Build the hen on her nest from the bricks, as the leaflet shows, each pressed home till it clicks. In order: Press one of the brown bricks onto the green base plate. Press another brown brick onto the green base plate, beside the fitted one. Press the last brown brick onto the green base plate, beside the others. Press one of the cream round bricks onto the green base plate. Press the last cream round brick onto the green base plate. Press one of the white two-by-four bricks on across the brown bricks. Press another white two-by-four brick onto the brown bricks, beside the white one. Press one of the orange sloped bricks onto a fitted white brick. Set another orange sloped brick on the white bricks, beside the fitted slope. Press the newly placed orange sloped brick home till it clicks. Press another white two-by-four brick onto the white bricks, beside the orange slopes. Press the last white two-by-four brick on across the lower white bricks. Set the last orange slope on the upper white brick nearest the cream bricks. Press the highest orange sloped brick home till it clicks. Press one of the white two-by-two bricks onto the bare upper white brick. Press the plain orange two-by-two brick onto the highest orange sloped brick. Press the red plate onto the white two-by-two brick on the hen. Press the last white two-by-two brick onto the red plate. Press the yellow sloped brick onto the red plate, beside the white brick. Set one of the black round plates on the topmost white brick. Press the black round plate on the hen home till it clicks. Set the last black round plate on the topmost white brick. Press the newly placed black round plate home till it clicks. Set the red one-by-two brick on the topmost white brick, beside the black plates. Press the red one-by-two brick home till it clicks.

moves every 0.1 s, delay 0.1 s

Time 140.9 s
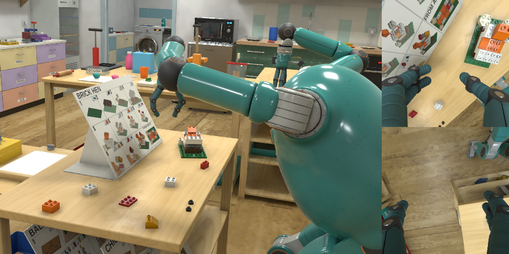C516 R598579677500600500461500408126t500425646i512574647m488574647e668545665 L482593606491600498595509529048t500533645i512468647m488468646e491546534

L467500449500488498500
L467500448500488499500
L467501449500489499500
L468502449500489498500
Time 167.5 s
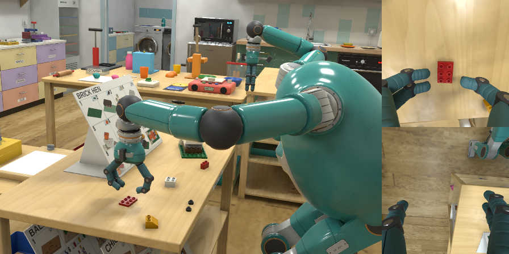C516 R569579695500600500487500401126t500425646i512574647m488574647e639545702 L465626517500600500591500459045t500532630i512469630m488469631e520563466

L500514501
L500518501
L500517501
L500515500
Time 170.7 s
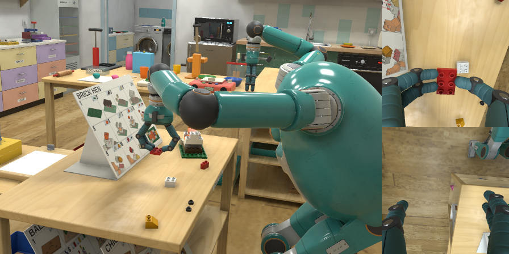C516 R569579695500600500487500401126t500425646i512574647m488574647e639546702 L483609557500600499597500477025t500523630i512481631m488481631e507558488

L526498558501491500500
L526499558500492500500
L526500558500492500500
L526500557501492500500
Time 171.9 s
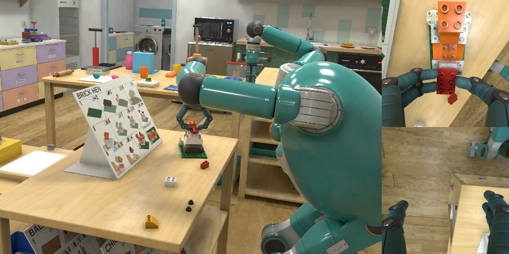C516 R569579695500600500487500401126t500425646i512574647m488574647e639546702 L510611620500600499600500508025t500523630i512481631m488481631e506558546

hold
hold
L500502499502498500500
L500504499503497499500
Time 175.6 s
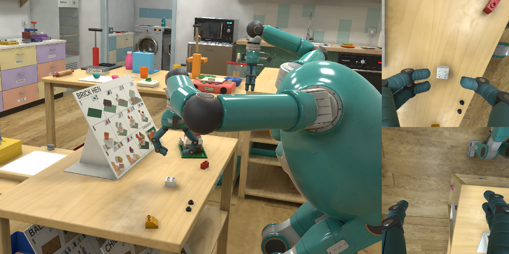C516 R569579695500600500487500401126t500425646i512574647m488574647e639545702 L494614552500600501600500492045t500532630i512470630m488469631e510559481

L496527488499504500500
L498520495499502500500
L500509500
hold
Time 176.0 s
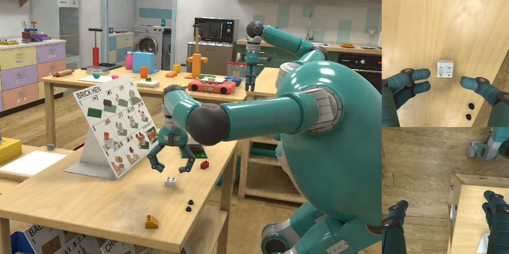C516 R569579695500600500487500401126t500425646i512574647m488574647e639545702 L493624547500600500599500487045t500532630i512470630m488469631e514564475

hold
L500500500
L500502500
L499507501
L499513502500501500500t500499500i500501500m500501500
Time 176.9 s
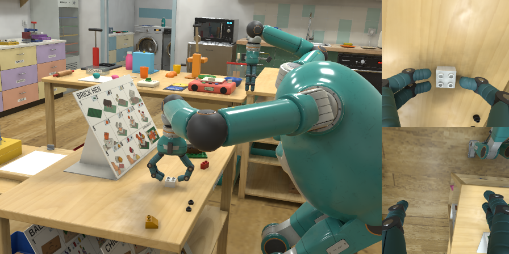C516 R569579695500600500487500401126t500425646i512574647m488574647e639545702 L493632548500600500599500486040t500529629i512472630m488471631e513568476

Lt500498499m500502499
Lt500500501m500502500
L500500500t500499500i500502500m500502500
Lt500498500i500503500m500503500
Lt500496500i500505500m500505500
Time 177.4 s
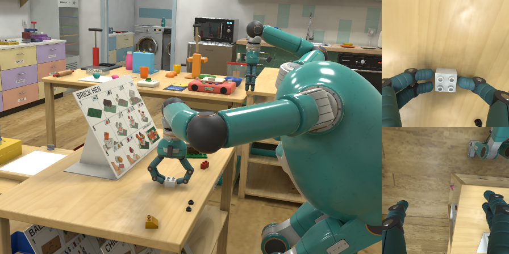C516 R569579695500600500487500401126t500425646i512574647m488574647e639545702 L493633548500600500599500486035t500527629i512474630m488474630e513569476

Lt500496500i500505500
Lt500497500i500505500m500504500
Lt500501500i500501500m500500501
Lt500497498i500503499m500503499
Lt500492496i500507497m500507497
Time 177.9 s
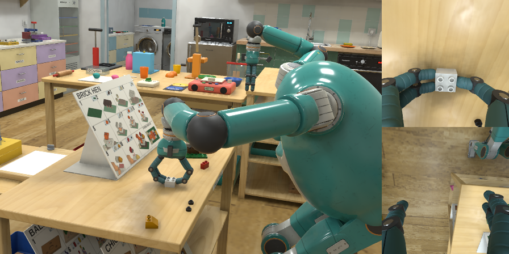C516 R569579695500600500487500401126t500425646i512574647m488574647e639545702 L493633548500600500599500486029t500524630i512478631m488478631e513569476

Lt500489495i500509496m500509496
hold
Lt500489495i500510496m500509496
hold
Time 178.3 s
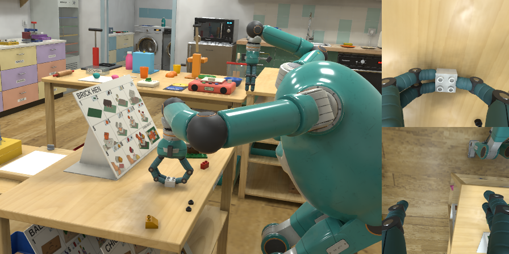C516 R569579695500600500487500401126t500425646i512574647m488574647e639545702 L493633548500600500599500486026t500523629i512479630m488479630e513569476

hold
L500489500
L500475502
L502461507500498500500
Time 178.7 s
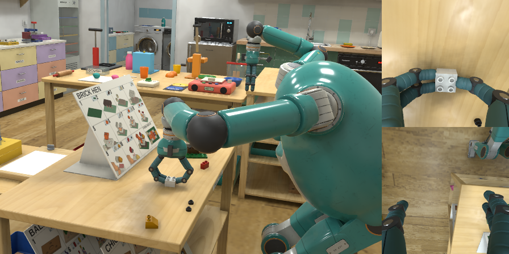C516 R569579695500600500487500401126t500425646i512574647m488574647e639545702 L493632548500600500599500486026t500523629i512480630m488479630e513568476

L505453515500497500500e493477511
L508456530500497500500e487478525
L512466543500496500500
L514477552500495500500
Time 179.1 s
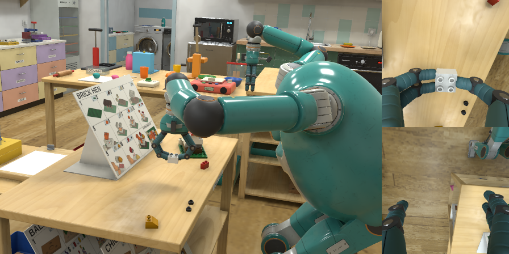C516 R569579695500600500487500401126t500425646i512574647m488574647e639545702 L494613555499600500599501489026t500523629i512480630m488479630e510560482

L515485556500495500500
L515491557500495500500
L515495557500495500500
L515497558501495500500
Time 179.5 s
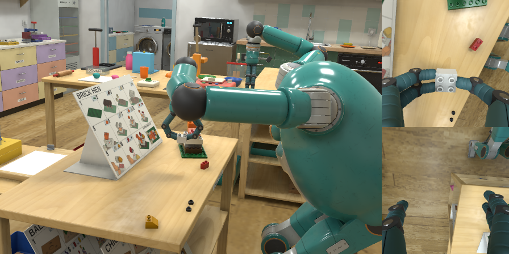C516 R569579695500600500487500401126t500425646i512574647m488574647e639545702 L500606578499600500600501497026t500523629i512480630m488479630e503557504

L515498558501496500500
L515500556501496501500
L515501554501495501500
L512503546501495501500
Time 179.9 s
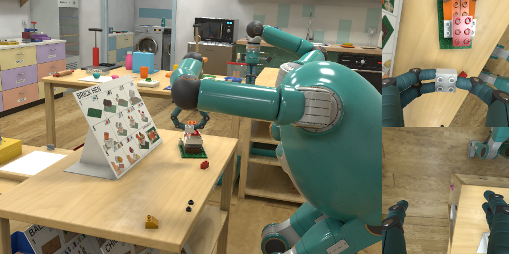C516 R569579695500600500487500401126t500425646i512574647m488574647e639545702 L506605604499600500600501504026t500523629i512480630m488479630e502556530

L510504537500496500500
L507506524500497500500
L504507513
L501505506501499501500
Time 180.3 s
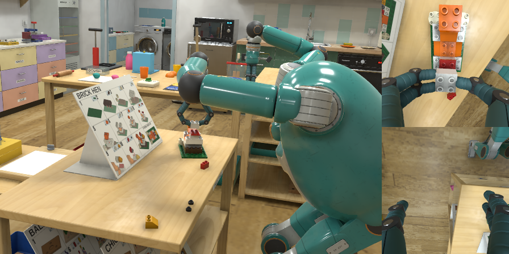C516 R569579695500600500487500401126t500425646i512574647m488574647e639545702 L510607620499600499600501510026t500523629i512480630m488479630e506556546

hold
L500500500501500500500
hold
hold
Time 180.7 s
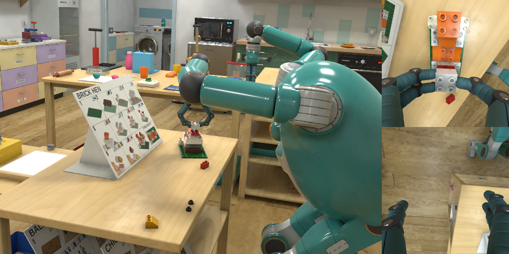C516 R569579695500600500487500401126t500425646i512574647m488574647e639545702 L511608622498600500599502511026t500523629i512480630m488479630e507557547

L500504499501500500500
L500507498502500500500
L500506499
L500503501
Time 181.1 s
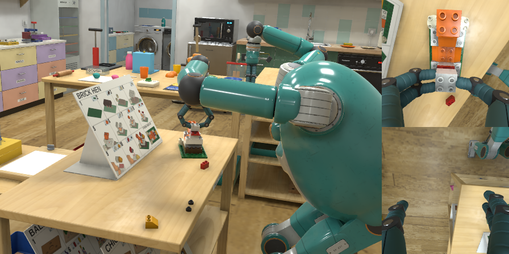C516 R569579695500600500487500401126t500425646i512574647m488574647e639545702 L511610621498600502599501511026t500523629i512480630m488479630e506558546

L499502502
hold
L499504500
L500505500
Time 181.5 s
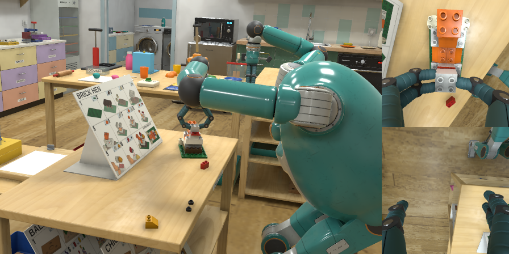C516 R569579695500600500487500401126t500425646i512574647m488574647e639545702 L511610621498600502599501511026t500523629i512480630m488480629e506558546

L501509501499500499500
L501512501
L501510501
hold
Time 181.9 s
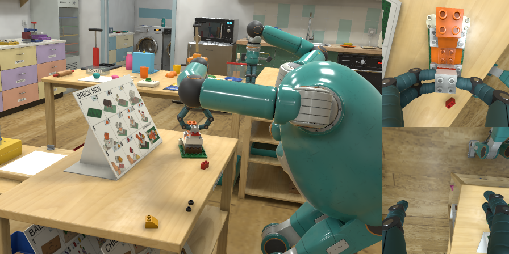C516 R569579695500600500487500401126t500425646i512574647m488574647e639545702 L511611622499600502599501511026t500523628i512480629m488479629e506559546

Lt500490497m500509498
hold
Lt500492498i500508498m500507499
L500504500t500497500i500503500m500503500
L500500500t500501500i500499500m500499500
L501499500t500502500i500498500m500498500
Lt500503500i500497500m500497500
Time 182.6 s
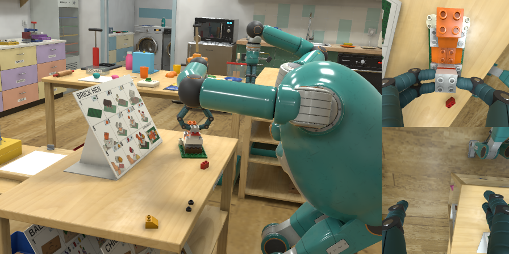C516 R569579695500600500487500401126t500425646i512574647m488574647e639545702 L511611621499600502599501511028t500524628i512478630m488478629e506559546

L500499500t500504501i500496500m500496500
L499497499t500504500i500495500m500495500
L499490495t500503501m500496501
L497484487t500502501i500497501m500497501
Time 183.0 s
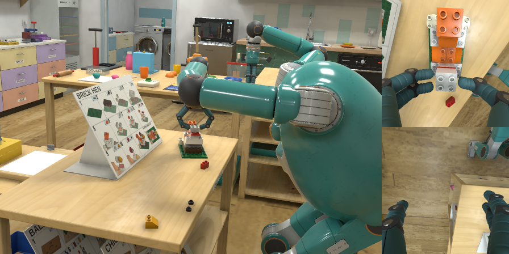C516 R569579695500600500487500401126t500425646i512574647m488574647e639545702 L511610621499600502599501511037t500528628i512474630m488474629e506559546

L493486469500497500500t500503501i500496501m500496501
L488492450500494500500
L486497441500491500500e489496443
L486498439500487500500e493498439
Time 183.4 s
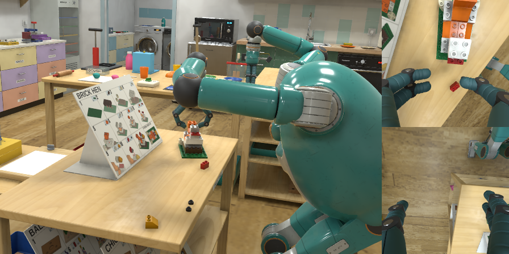C516 R569579695500600500487500401126t500425646i512574647m488574647e639545702 L507605605499600502599501517044t500531630i512470631m488470630e503557533

L486499439499483499500e498500441
L486500439499481499500e503501442
L486500440499480499500e508498442
L486501439499479499500
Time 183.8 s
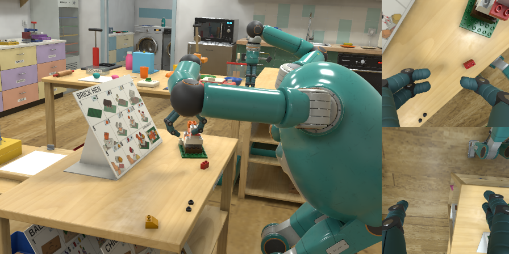C516 R569579695500600500487500401126t500425646i512574647m488574647e639546702 L502605579499600501591501541045t500531630i512469631m488469630e502556507

L486500439499479499500
L486501439499479500500
L486501439500479500500
L486502439500479499500
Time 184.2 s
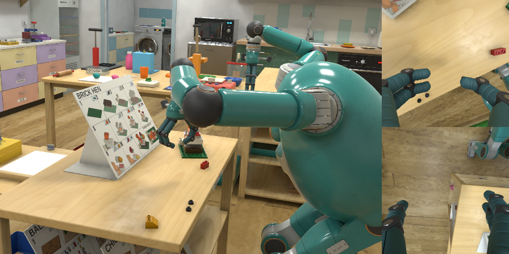C516 R569579695500600500487500401126t500425646i512574647m488574647e639546702 L496605552499600501574501568045t500531630i512469631m488469630e510555482

L486503439499479499500e533491456
L486503439499479500500
L487504440500479500500
L487505440500480500500
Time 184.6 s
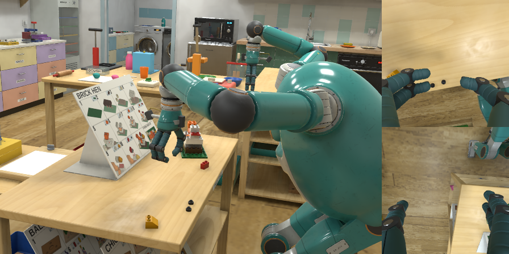C516 R569579695500600500487500401126t500425646i512574647m488574647e639546702 L491606525499600500549500587045t500531630i512469631m488469630e525552462

L486507440499480500500
L486510440499479500500
L487515442500479500500
L488520448500481500500
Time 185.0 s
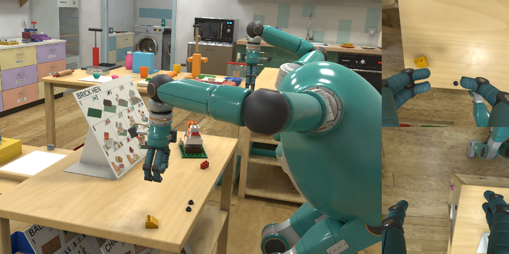C516 R569579695500600500487500401126t500425646i512574647m488574647e639546702 L485610499500600500519500598045t500531630i512469631m488469630e540549450

L491527461500484500500
L494531475499486500500
L497526488499490500500
L499518496500494500500
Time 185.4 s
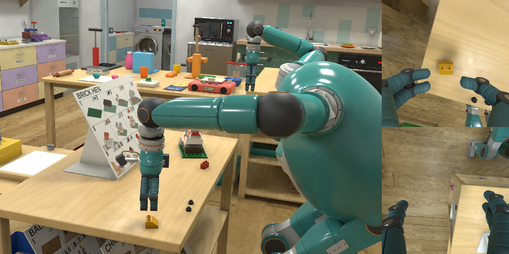C516 R569579695500600500487500401126t500425646i512574647m488574647e639546702 L482622484501600500496500600045t500531630i512469631m488469630e546549447

L500509499
hold
hold
L501506502
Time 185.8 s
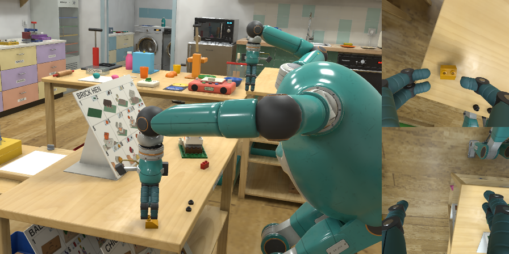C516 R569579695500600500487500401126t500425646i512574647m488574647e639546702 L482625484500600500492500600045t500531630i512469631m488469630e545551447

L501513504t500499500i500501500m500501500
L501517504
L501517502t500496500i500504500m500504500e496503502
L501513501i500501500m500501500e497499502
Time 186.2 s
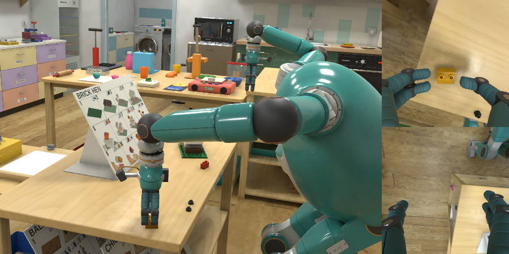C516 R569579695500600500487500401126t500425646i512574647m488574647e639546702 L483631485501600500493500600043t500531630i512470631m488470630e544552447

L500508500t500495499i500503499m500502500e498501501
L500504500t500500499i500501500
Lt500499499i500503499m500503499
Lt500501500i500501500m500501500
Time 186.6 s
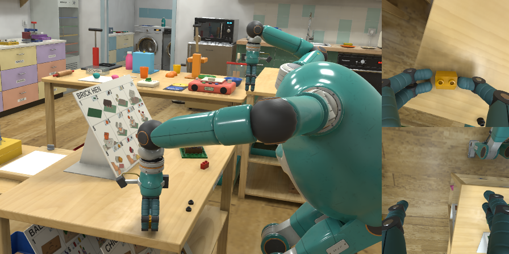C516 R569579695500600500487500401126t500425646i512574647m488574647e639546702 L483634485500600500493500600037t500527629i512473630m488472630e543553448

Lt500498500i500502500m500502500
Lt500497501i500504501m500504501
Lt500496501
Li500505500m500505500
Lt500497500i500505500m500505500
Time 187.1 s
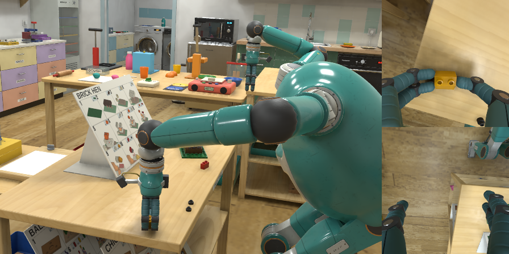C516 R569579695500600500487500401126t500425646i512574647m488574647e639546702 L483634485500600500493500600030t500524630i512477631m488477631e543553448

Lt500502500i500501500m500501500
Lt500499498i500502499m500501499
Lt500496497i500503498m500503498
Lt500494497i500504498m500504498
Li500504498
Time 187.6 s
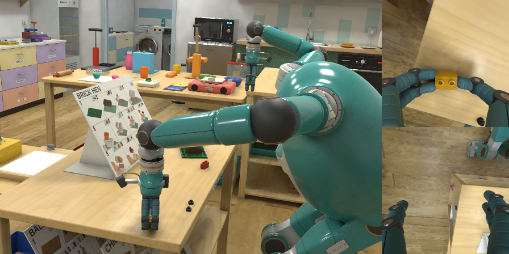C516 R569579695500600500487500401126t500425646i512574647m488574647e639546702 L483634485500600500493500600028t500524629i512479631m488479630e543553448

Lt500494498i500506498m500505498
hold
hold
L500488500
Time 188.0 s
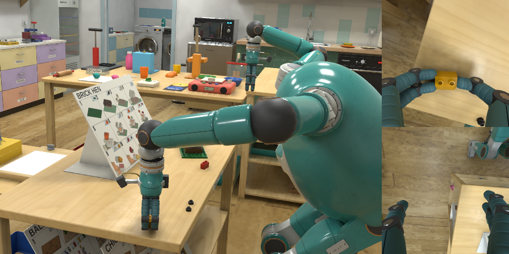C516 R569579695500600500487500401126t500425646i512574647m488574647e639546702 L483634485500600500493500600027t500523629i512479630m488479630e543553448

L500475502500501500500
L502460508500503501500
L504451517500506500500
L508455531499511500500
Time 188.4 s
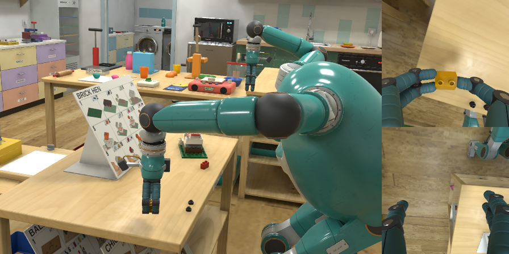C516 R569579695500600500487500401126t500425646i512574647m488574647e639546702 L483621488499600500496500600027t500523629i512479630m488479630e545550447

L511464545500515500500
L513475553500517500500
L514482556500519499500e472504518
L514488558500520499500e468504523
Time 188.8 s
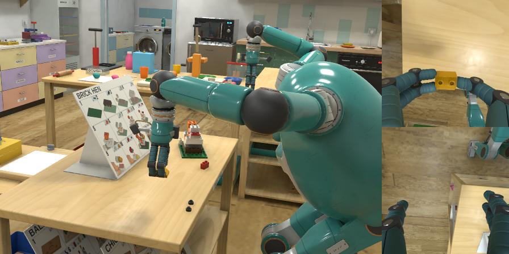C516 R569579695500600500487500401126t500425646i512574647m488574647e639546702 L488607507499600500519500598027t500523629i512479630m488479630e540549451

L514491558500520500500e466505528
L515494559500521500500e465507532
L514495560500521500500e464508537
L514496559500520500500e465505543
